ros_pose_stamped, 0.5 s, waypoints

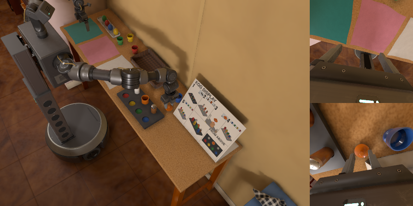R 514 -653 45, 0 0 -100, 100 -9 0, 39. L 385 200 211, 0 0 -100, 0 -100 0, 110. Camera -174 -1389 1486, 35 46 -82, 80 -60 1
right_pose: {position: {x: 0.5144, y: -0.6525, z: 0.0448}, orientation: {x: -0.738, y: -0.675, z: -0.001, w: 0.001}}
right_gripper: {position: 0.0394}
left_pose: {position: {x: 0.3849, y: 0.2003, z: 0.2113}, orientation: {x: -1.000, y: 0.000, z: -0.001, w: 0.001}}
left_gripper: {position: 0.1100}

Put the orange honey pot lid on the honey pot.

right_pose: {position: {x: 0.5148, y: -0.6526, z: 0.0290}, orientation: {x: -0.738, y: -0.675, z: -0.001, w: -0.001}}
left_pose: {position: {x: 0.3848, y: 0.2008, z: 0.2114}, orientation: {x: -1.000, y: 0.000, z: -0.001, w: 0.001}}
